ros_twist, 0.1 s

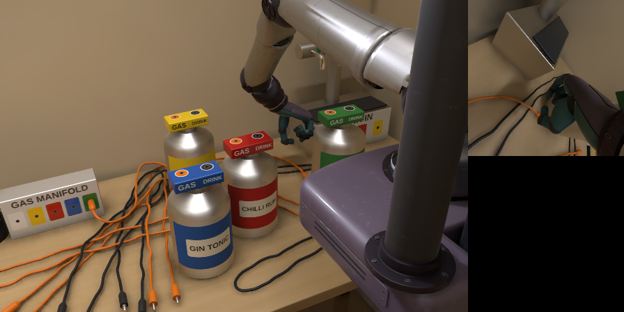R 632 -118 862, -21 1 -98, 3 -100 -1, 8, tips 18 30 106, 18 63 108, 6 43 74, -10 40 66, -21 39 60. Base. Camera -318 445 1464, 81 -32 -50, -39 -92 -5

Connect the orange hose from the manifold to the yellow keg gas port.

twist: {linear: {x: -0.004, y: 0.001, z: -0.078}, angular: {x: 0.00, y: 0.00, z: 0.00}}
gripper: {position: 0.009}
thumb: {thumb_x: 0.000, thumb_y: 0.000, thumb_z: 0.000}
index: {index_x: 0.000, index_y: 0.000, index_z: 0.000}
middle: {middle_x: 0.000, middle_y: 0.000, middle_z: 0.000}
ring: {ring_x: 0.000, ring_y: 0.000, ring_z: 0.000}
little: {little_x: 0.000, little_y: 0.000, little_z: 0.000}
cmd_vel: {linear: {x: 0.000, y: 0.000}, angular: {z: 0.00}}
